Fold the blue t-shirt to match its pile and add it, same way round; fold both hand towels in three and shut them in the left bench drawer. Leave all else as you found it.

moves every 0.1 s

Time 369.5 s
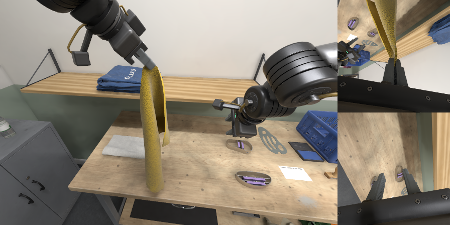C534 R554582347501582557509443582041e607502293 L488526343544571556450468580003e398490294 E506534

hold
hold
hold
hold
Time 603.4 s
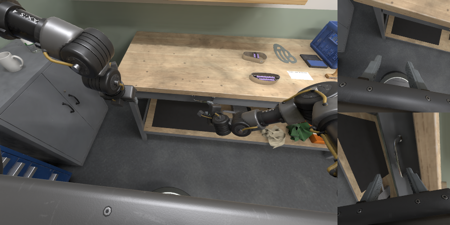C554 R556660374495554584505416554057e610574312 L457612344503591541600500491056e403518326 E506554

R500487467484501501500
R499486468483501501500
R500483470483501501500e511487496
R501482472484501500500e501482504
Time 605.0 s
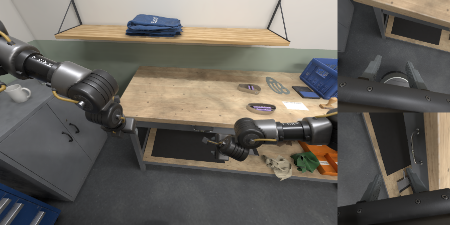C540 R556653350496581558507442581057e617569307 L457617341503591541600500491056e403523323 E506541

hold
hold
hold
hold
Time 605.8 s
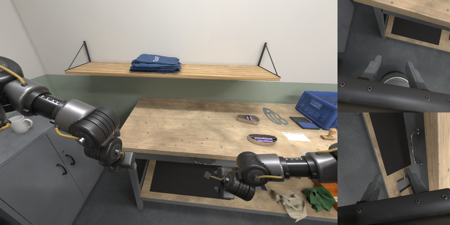C531 R556657349496581558507442581057e617572305 L457620340503591541600500491056e403526321 E506532

hold
hold
hold
hold
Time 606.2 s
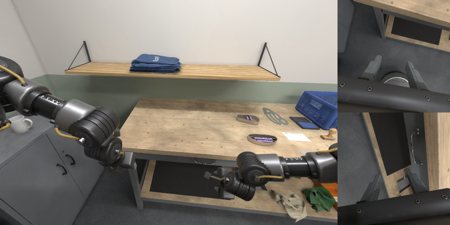C531 R556657349496581558507442581057e617572305 L457620340503591541600500491056e403526321 E506532

done
